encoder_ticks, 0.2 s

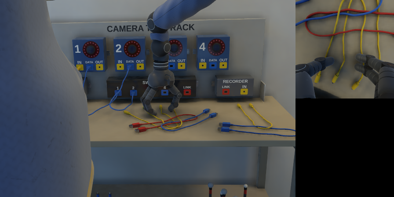R joints 93 45 -118 84 -64 5 20, 834 -416 816, 0 0 -100, -34 94 0, 57, tips 0 -41 166, 15 39 167, -15 39 167. Torso joints 748. Camera -501 -284 1294, 95 -5 -30, -6 -100 -3
3109,2556,702,2998,1316,2099,2271,57,0,-41,166,15,39,167,-15,39,167,748

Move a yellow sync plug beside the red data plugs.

3112,2557,703,2999,1312,2101,2271,58,0,-40,166,15,38,167,-15,39,167,748
